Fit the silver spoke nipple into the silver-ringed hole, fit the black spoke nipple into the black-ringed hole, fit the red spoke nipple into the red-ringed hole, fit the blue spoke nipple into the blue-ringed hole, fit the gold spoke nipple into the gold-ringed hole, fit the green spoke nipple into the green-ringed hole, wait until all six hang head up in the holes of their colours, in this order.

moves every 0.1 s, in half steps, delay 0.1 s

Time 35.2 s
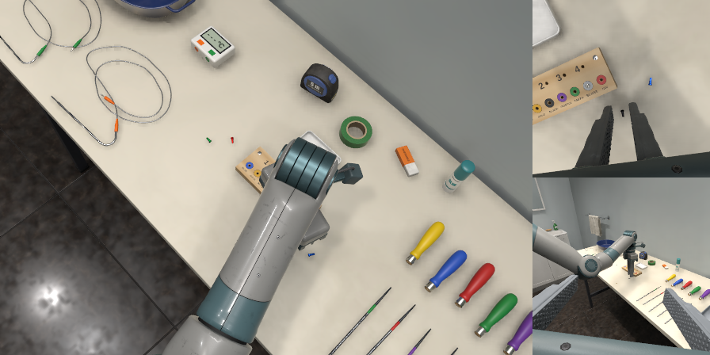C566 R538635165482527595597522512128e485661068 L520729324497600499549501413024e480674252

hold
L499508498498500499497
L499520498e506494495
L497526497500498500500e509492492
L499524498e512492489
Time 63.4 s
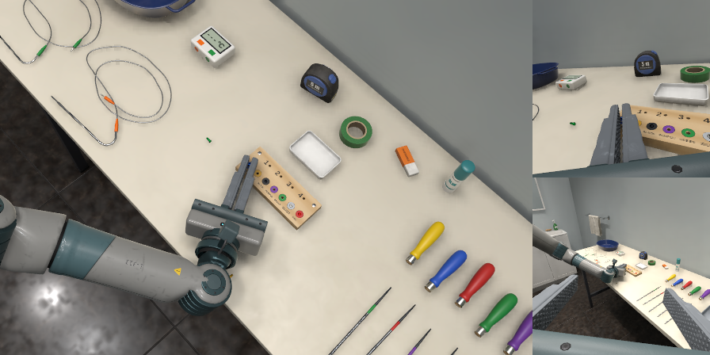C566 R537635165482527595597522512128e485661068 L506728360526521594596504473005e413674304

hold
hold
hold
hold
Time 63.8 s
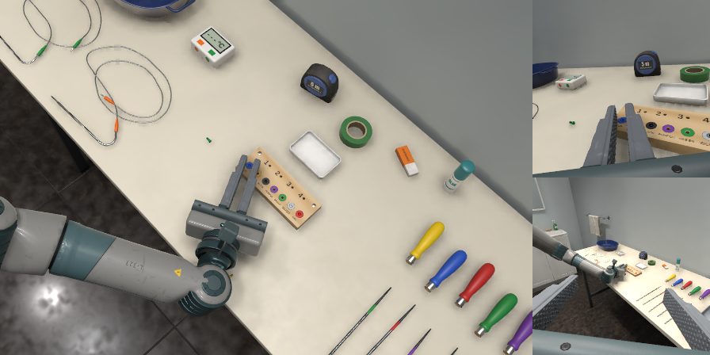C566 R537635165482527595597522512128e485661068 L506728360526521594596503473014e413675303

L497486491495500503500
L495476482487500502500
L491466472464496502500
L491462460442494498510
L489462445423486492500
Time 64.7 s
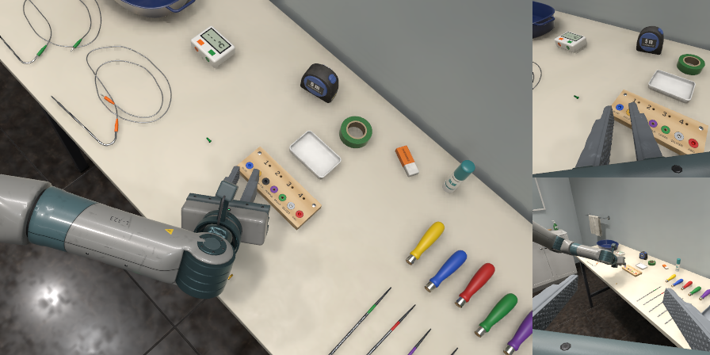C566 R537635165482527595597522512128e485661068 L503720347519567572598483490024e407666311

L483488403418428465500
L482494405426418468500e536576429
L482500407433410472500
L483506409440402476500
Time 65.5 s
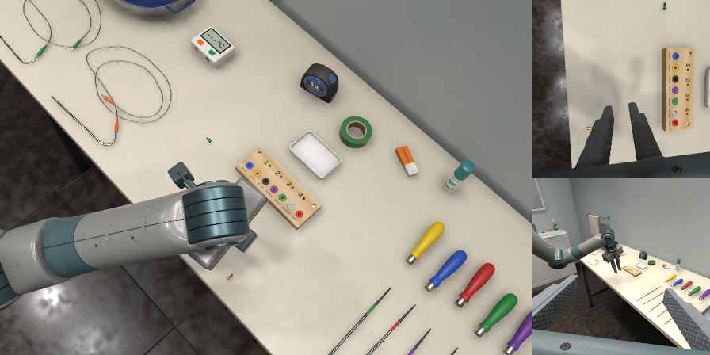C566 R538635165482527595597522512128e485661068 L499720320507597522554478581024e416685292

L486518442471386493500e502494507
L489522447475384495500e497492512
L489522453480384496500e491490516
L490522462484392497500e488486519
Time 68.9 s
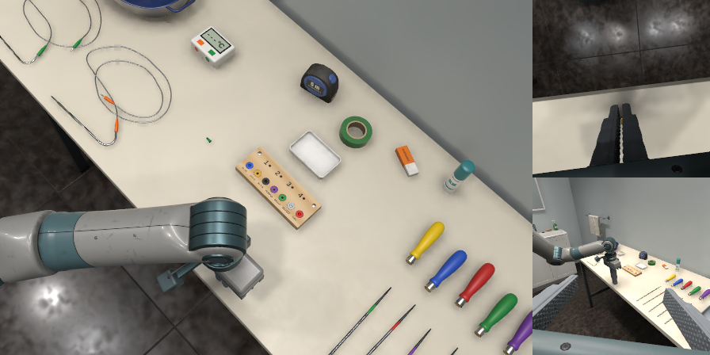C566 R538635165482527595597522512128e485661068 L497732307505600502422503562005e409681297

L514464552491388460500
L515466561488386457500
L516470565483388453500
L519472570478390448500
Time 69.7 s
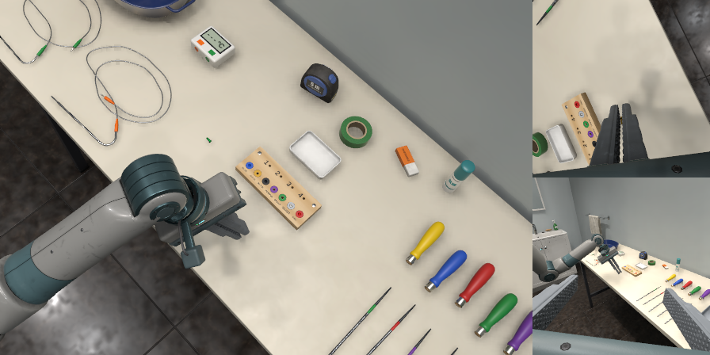C566 R537635165482527595597522512128e485661068 L503723327549587512429547448005e408697270

L522486582450416431500
L520490581444422427500
L521496577442430422500
L520502573438438419500
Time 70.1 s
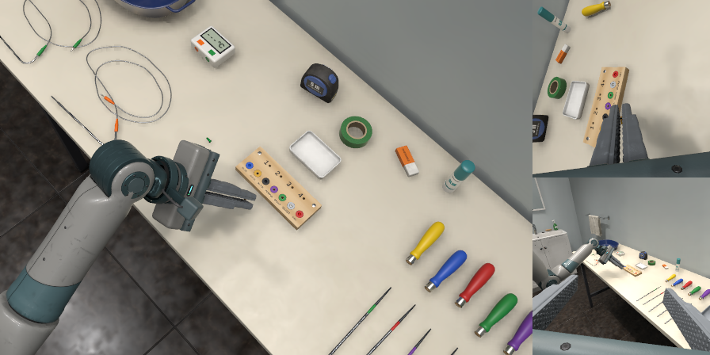C566 R538635165482527595597522512128e485661068 L507721341572567517481543412005e418701258

L519506568439448417500
L516510559446460421500
L512512545456472431500
L509514534472482448500
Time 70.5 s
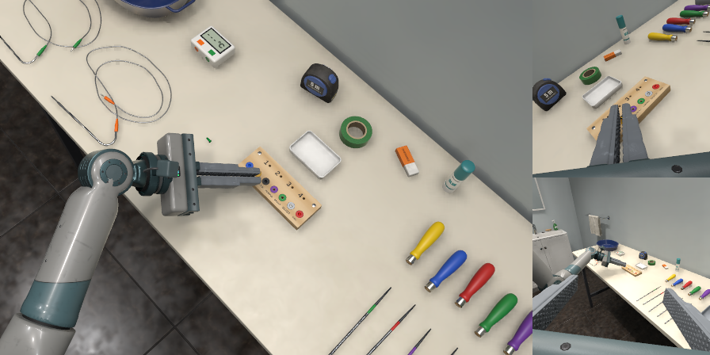C566 R538635165482527595597522512128e485661068 L509722350589541522516516403005e425701254

L506512523483490466500
L502506513
hold
hold
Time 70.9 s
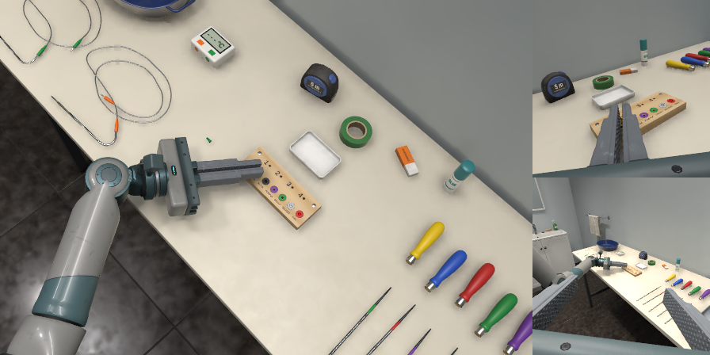C566 R538635165482527595597522512128e485661068 L511725355595521525526497403005e429700256

L498498499
hold
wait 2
L499502498500500500490
L499506498
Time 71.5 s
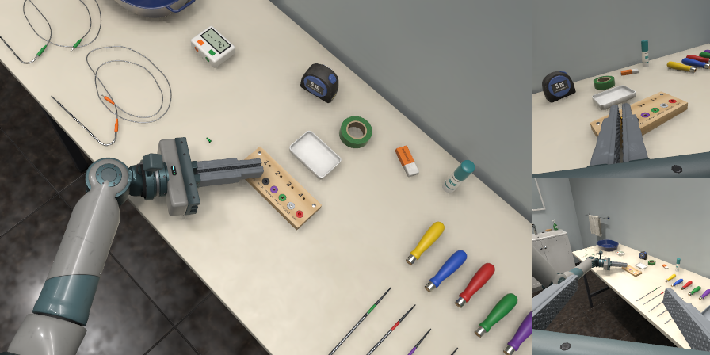C566 R538635165482527595597522512128e485661068 L511725355595521525526497403005e429700256

L499508498
L498506499
L498502499
L499500498
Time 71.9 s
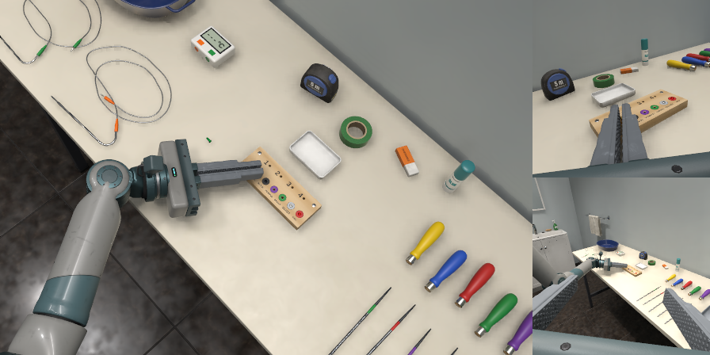C566 R538635165482527595597522512128e485661068 L511727355595521525526497403004e429700256

L496500499
L496500501
L498502501
L498502499
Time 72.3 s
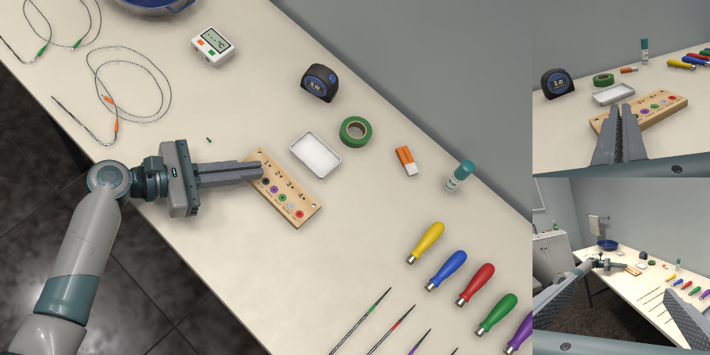C566 R538635165482527595597522512128e485661068 L511727355595521525526497403004e429700256

hold
hold
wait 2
L499500498500500500514
L498500499500500500510
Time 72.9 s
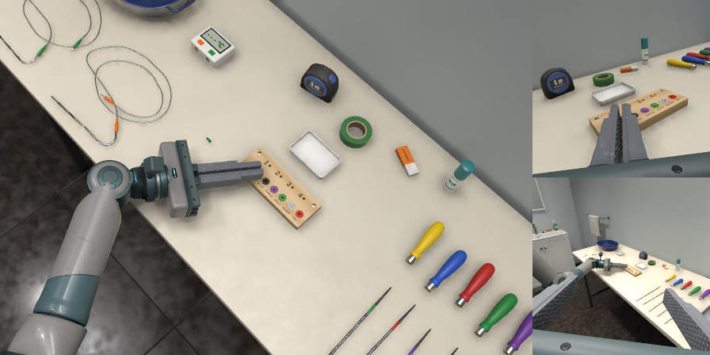C566 R538635165482527595597522512128e485661068 L511727355595521525526497403004e429700256

hold
L498498499
hold
hold
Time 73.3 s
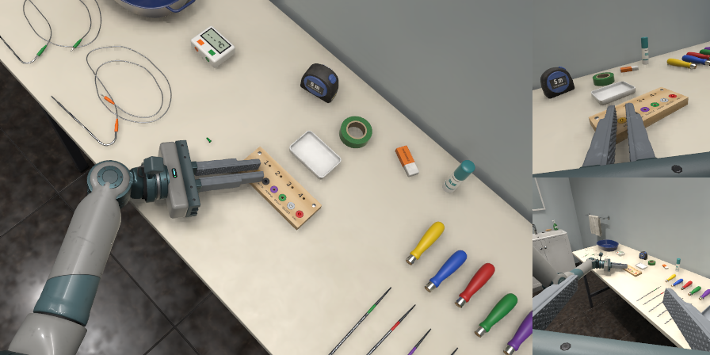C566 R538635165482527595597522512128e485661068 L511728355595521525526497403014e429700256

L496490501500500506500
L491480503501502517500
L483472509507504540500
L475468514511510562510
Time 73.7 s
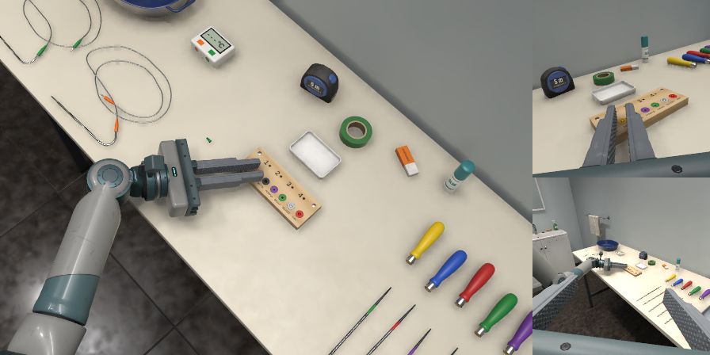C566 R538635165482527595597522512128e485661068 L510726355593526524525499403014e428700257

L467470521516516580500
L459474527520522589500
L451482533523530592500
L446488536522540594500
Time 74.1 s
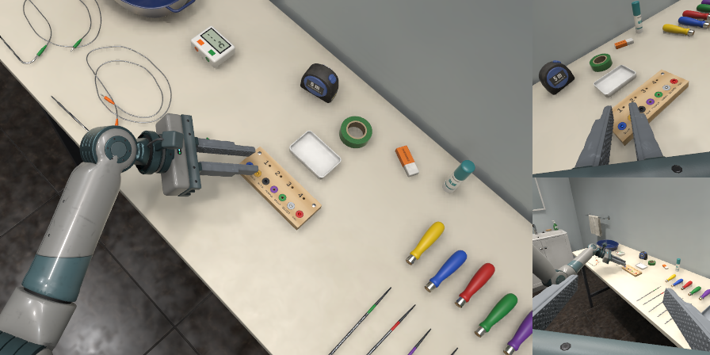C566 R537635165482527595597522512128e485661068 L505722359577561520513516402024e422696270

L443496537520550594500
L439502538516558592500
L439512538511568589500
L441518537506574585500
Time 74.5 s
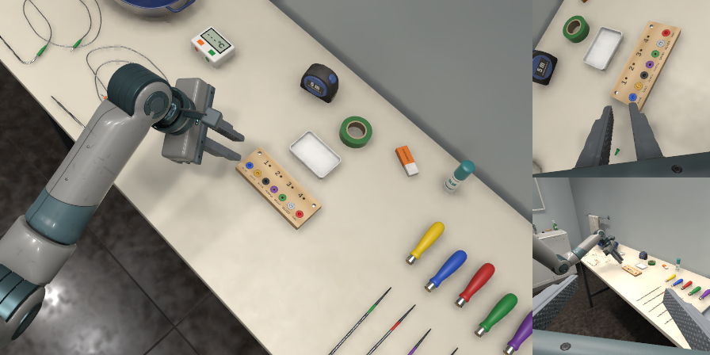C566 R538635165482527595597522512128e485661068 L498722364546588513480524405024e420687288

L447522530501574573500
L455522526499568560500
L466520517496552541500
L476516512497536524500
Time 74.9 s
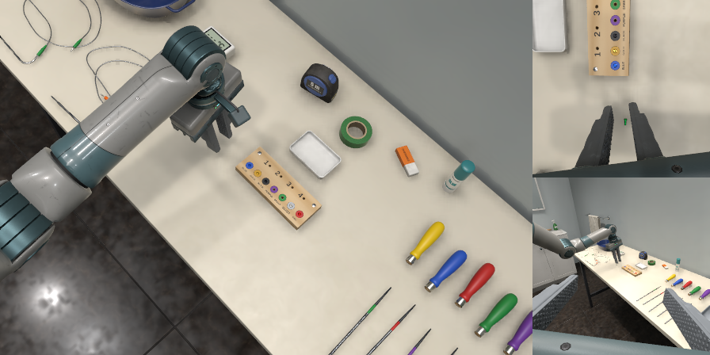C566 R538635165482527595597522512128e485661068 L490727369505600503434506425024e427667308

hold
hold
hold
L499498498
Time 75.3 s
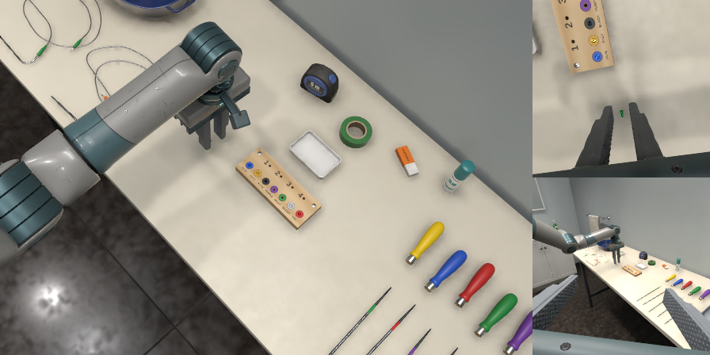C566 R537635165482527595597522512128e485661068 L487729371498600502425500433024e428665309

hold
hold
L499508498500500500497
L499520498
L499526498
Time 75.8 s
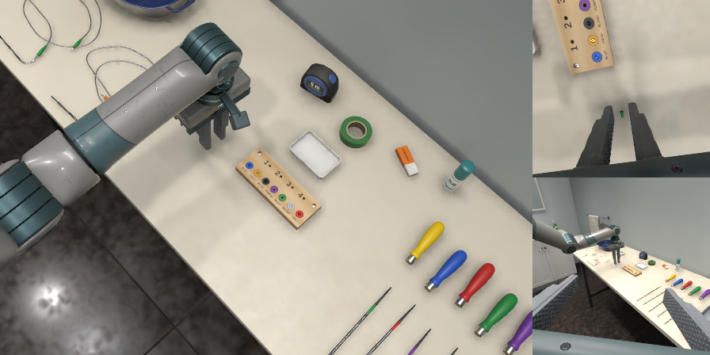C566 R537635165482527595597522512128e484661068 L488730371498600502425500433021e429665309

L499524498500500500497
L500518500
L498512499501500498497
L499506498
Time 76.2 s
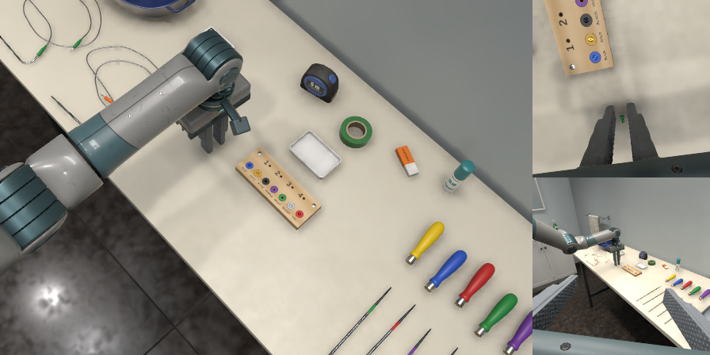C566 R538635165482527595597522512128e484661068 L488734371498600502425500433015e430666308

L497502497500500500497
L499500498500500500500
L499500498500500500497
hold
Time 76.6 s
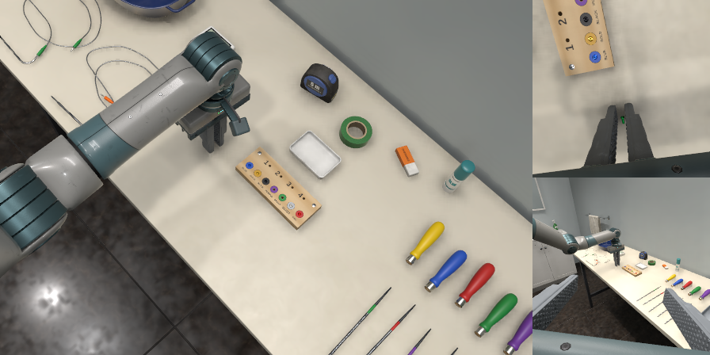C566 R537635165482527595597522512128e485661068 L488735371498600502425500433009e430666308

L497500497500500500497
hold
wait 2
L505488491501492496500
L513476483503480490508
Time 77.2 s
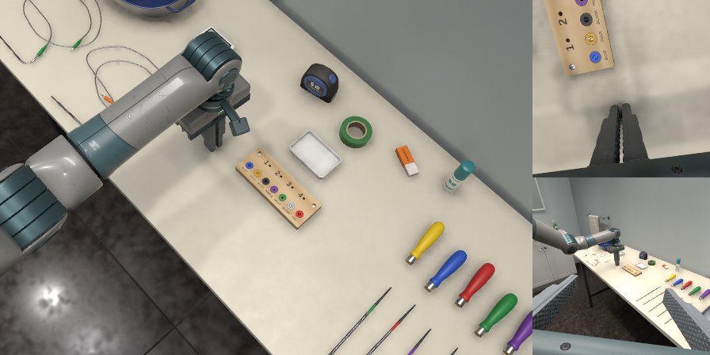C566 R538635165482527595597522512128e485661068 L488735371498600502425500433005e429666308

L534460468505458470500
L550450457504438451500
L565448444501428434500
L570448439496426422500
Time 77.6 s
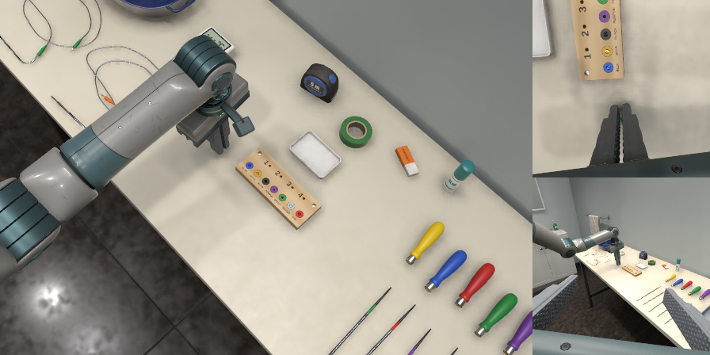C566 R538635165482527595597522512128e485661068 L494729366515599506444513418005e424676300

L576456435492430414500
L578462435487434411500e498604345
L578472435482442407500
L575480437480452404500
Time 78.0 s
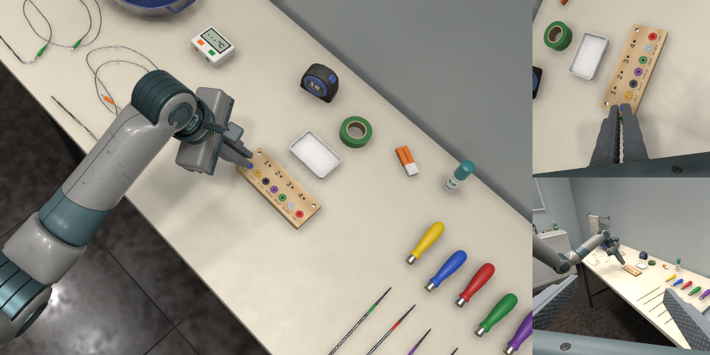C566 R537635165482527595597522512128e485661068 L507723356554583515488525404005e423693277

L569492441479462402500
L559500449480470404500
L545510459482476413500
L531514472487484425500
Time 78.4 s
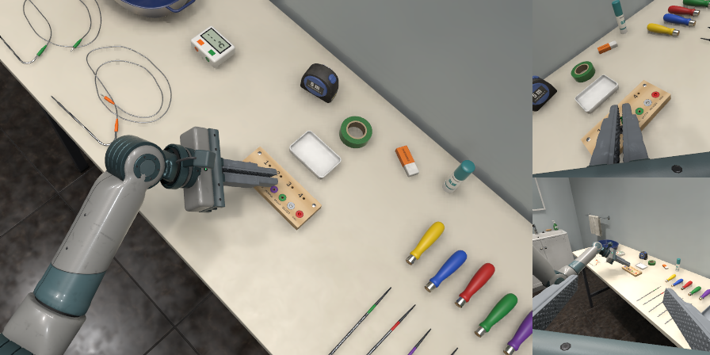C566 R538635165482527595597522512128e485661068 L518722347585548521518511402005e426701254

L520516483493488448500
L511514491498492466500
L506510493
hold
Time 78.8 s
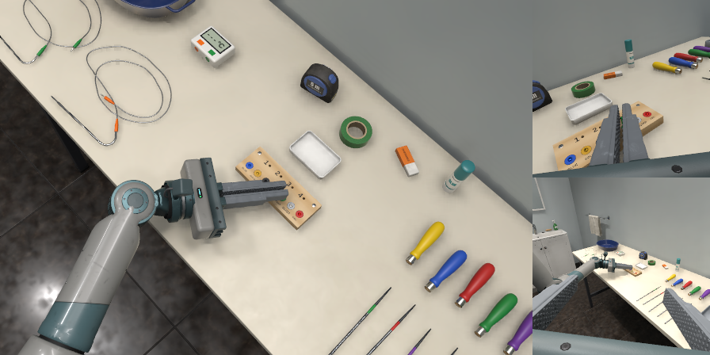C566 R538635165482527595597522512128e485661068 L522725344594523525525501403005e428702248

hold
L498498499
hold
hold
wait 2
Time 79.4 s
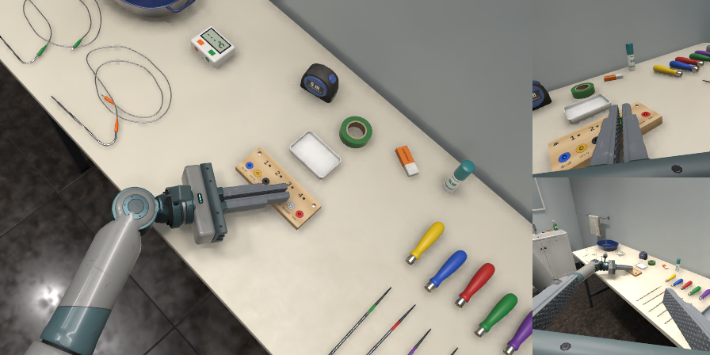C566 R538635165482527595597522512128e485661068 L522725343594521525526500403005e429702247

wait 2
L498502499500500500490
L498504499
L498506499
L498504499
L498504499
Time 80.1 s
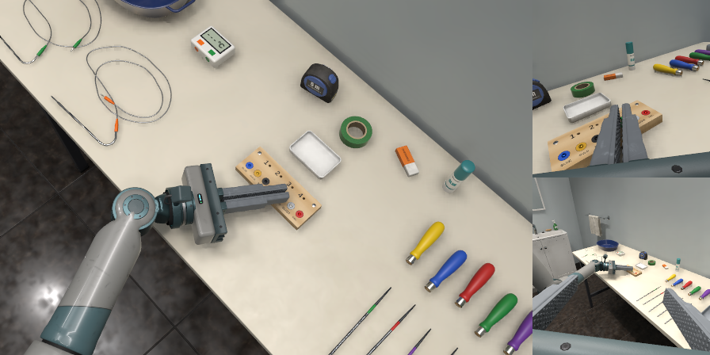C566 R538635165482527595597522512128e485661068 L522726343594521525526500403005e429702247

L499502498
L496502499
L498502501
L498502501
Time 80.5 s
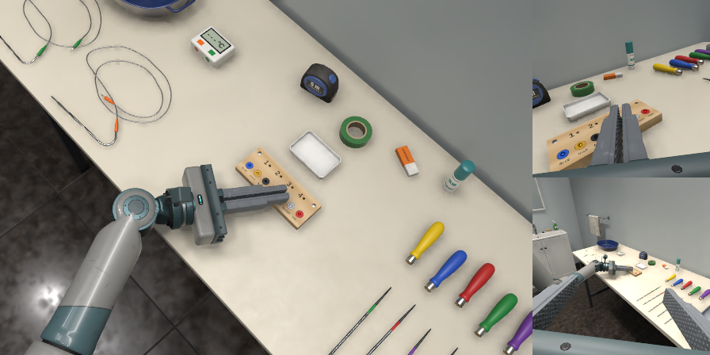C566 R538635165482527595597522512128e485661068 L522727343594521525526500403005e429702247

hold
L498500499500500500500
hold
hold
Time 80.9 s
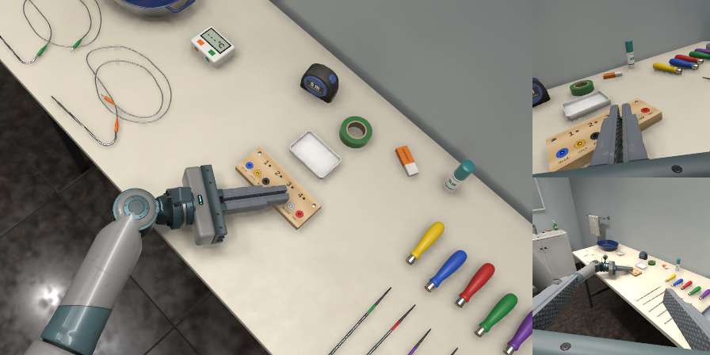C566 R537635165482527595597522512128e485661068 L522727343595521525526500403005e429702248

hold
L498500499
L498502499500500500515
L498502499500500500509
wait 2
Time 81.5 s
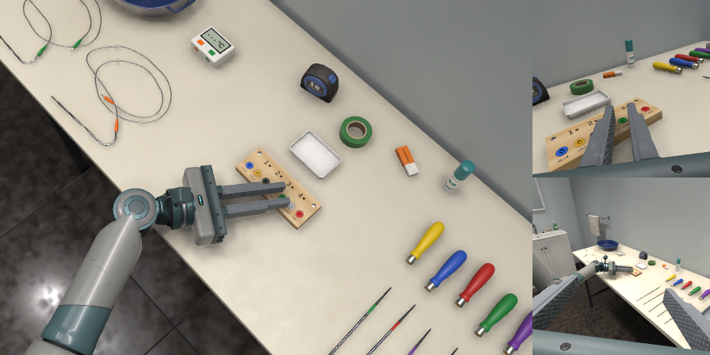C566 R538635165482527595597522512128e485661068 L522728343595521525526500403020e429702248

hold
hold
hold
hold
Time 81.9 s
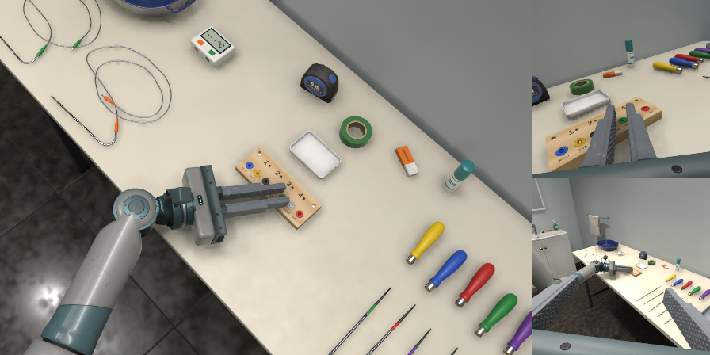C566 R537635165482527595597522512128e485661068 L522728344595521525526500403014e429702248

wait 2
L492484498499500504500
L485468495497500512500
L467444490494500527500
L448428485489502543540
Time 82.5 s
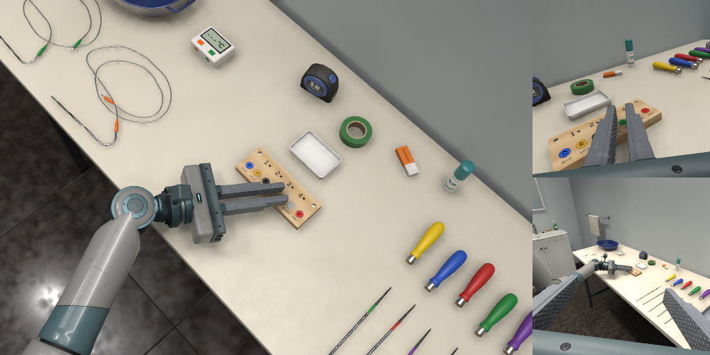C566 R538635165482527595597522512128e485661068 L520724343593527524525500403014e427703247

L425420480486500554540
L406422479484500560540
L402430479485498558540
L408438481487498552540
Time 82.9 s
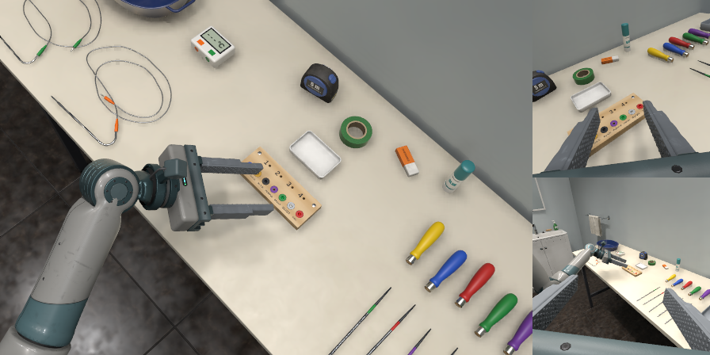C566 R537635165482527595597522512128e485661068 L508712339581555521525500403093e420703252

L428452483491498539517
L450464487494500527500
L471480491
L485490495
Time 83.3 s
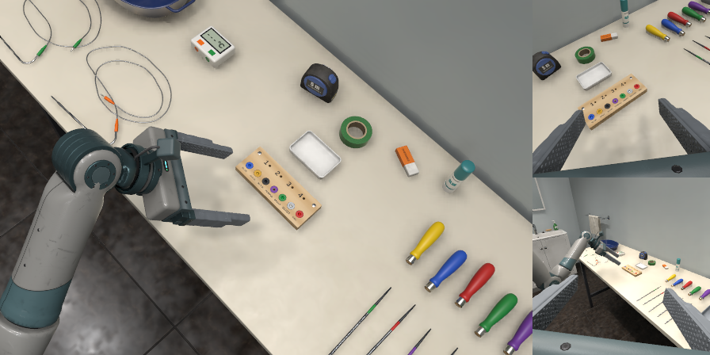C566 R537635165482527595597522512128e485661068 L499706337569570519526501403110e418701259

hold
hold
hold
hold
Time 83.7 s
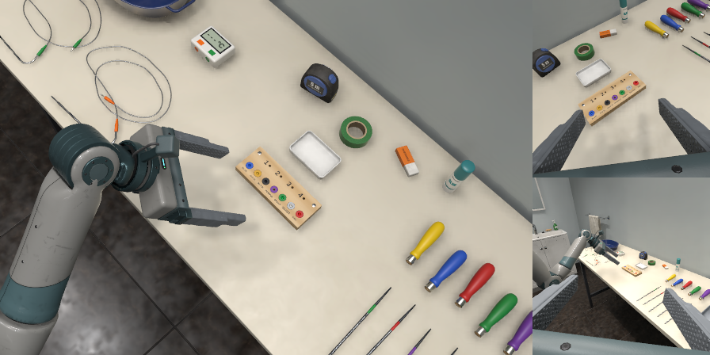C566 R538635165482527595597522512128e485661068 L498706337568570519526501403110e418701260

hold
hold
hold
hold
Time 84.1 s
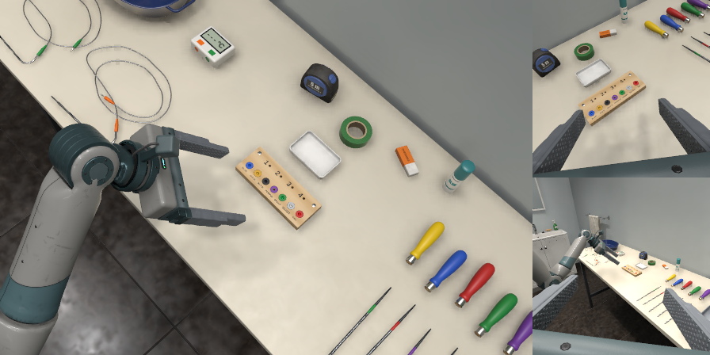C566 R538635165482527595597522512128e485661068 L498706337568570519526501403110e418701260

hold
hold
hold
hold
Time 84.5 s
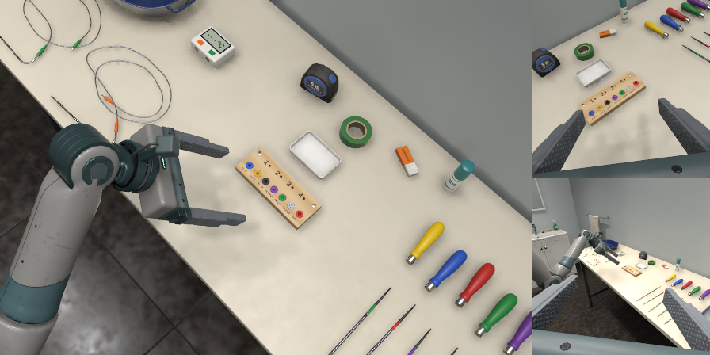C566 R538635165482527595597522512128e485661068 L498706337568570519526501403110e418701260

hold
hold
hold
hold
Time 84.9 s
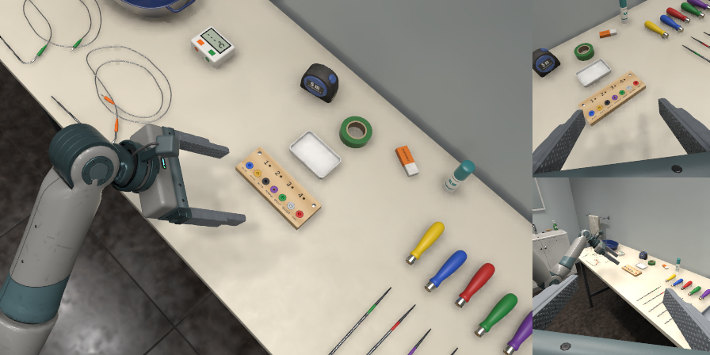C566 R538635165482527595597522512128e485661068 L498706337569570519526501403110e418701260

hold
hold
hold
hold
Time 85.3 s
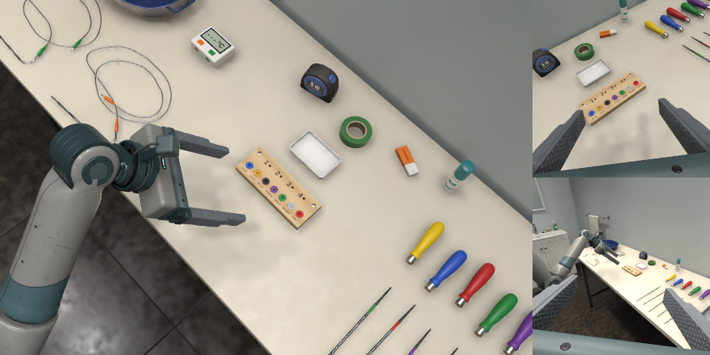C566 R538635165482527595597522512128e485661068 L498706337569570519526501403110e418701260

hold
hold
hold
hold
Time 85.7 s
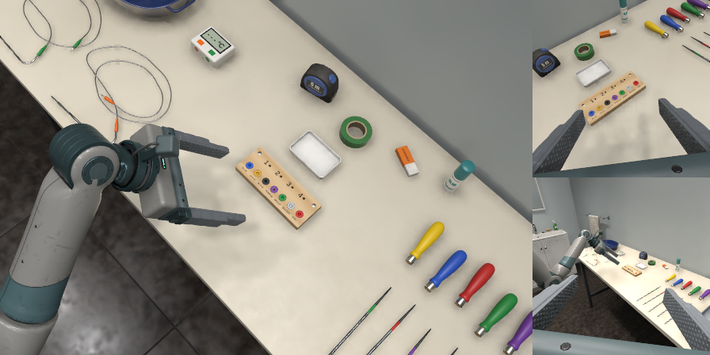C566 R538635165482527595597522512128e485661068 L498706337569570519526501403110e418701260

hold
hold
hold
hold
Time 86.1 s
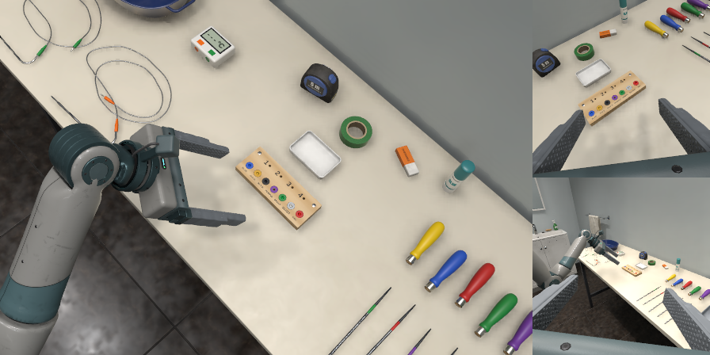C566 R538635165482527595597522512128e485661068 L498706337569570519526501403110e418701260

done
